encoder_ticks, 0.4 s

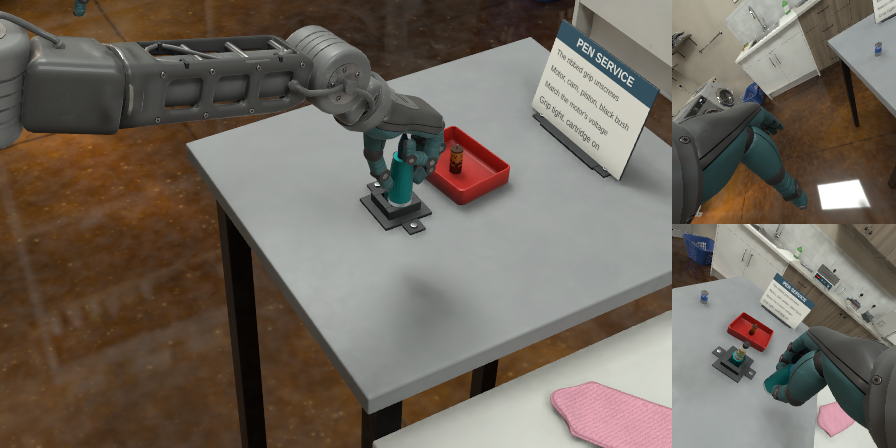R joints 76 114 -93 105 88 -34 5, 375 -656 131, 4 -1 -100, 97 -22 4, 21, tips 16 27 124, 24 64 125, 6 63 126, -10 42 57. L joints 19 -8 -55 119 -21 -113 44, 381 -77 138, 0 0 -100, -100 0 0, 96, tips 15 12 123, 21 -106 124, 4 -106 125, -13 -107 122. Torso joints 405. Camera -370 -1308 916, 53 54 -66, 71 -70 -1
2915,3350,987,3242,3046,1659,2109,21,16,27,124,24,64,125,6,63,126,-10,42,57,2259,1955,1426,3404,1804,760,2547,96,15,12,123,21,-106,124,4,-106,125,-13,-107,122,405

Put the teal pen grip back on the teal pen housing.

3026,3275,937,3101,3410,1501,1497,6,16,38,122,22,58,123,6,57,123,-11,43,56,2258,1956,1425,3403,1804,762,2547,96,15,12,123,21,-106,124,4,-106,125,-13,-107,122,405
